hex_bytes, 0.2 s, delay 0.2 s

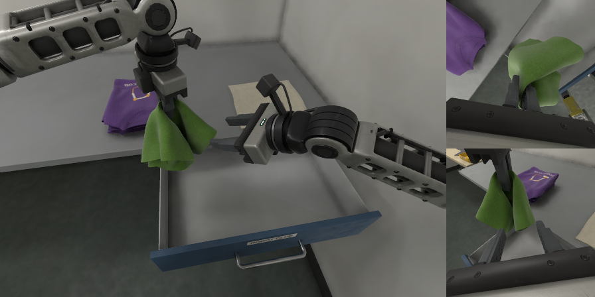R 3 316 323, -72 48 50, 50 -15 85, 56. L -125 305 379, -10 99 10, 60 14 -79, 8. Base. Head 0 49. Camera 1302, 0 75 66, 100 0 0

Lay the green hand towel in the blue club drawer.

8008008008008008007DD800800800800800800FD7800800800800800
